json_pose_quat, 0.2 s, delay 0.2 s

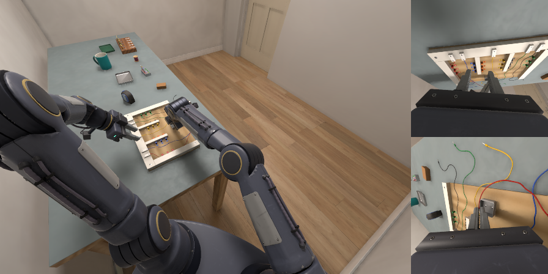R 537 402 47, 38 47 -80, -38 -71 -60, 2. L 363 477 101, 45 -28 -85, 70 70 14, 39. Camera 44 32 631, 60 24 -77, 37 -93 0
{"right": {"position": [0.537, 0.402, 0.047], "rotation": [0.292, -0.916, 0.246, -0.127], "gripper": 0.002}, "left": {"position": [0.363, 0.477, 0.101], "rotation": [0.271, 0.383, 0.882, -0.041], "gripper": 0.039}}

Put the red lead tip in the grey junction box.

{"right": {"position": [0.536, 0.402, 0.034], "gripper": 0.000}, "left": {"position": [0.364, 0.477, 0.101]}}
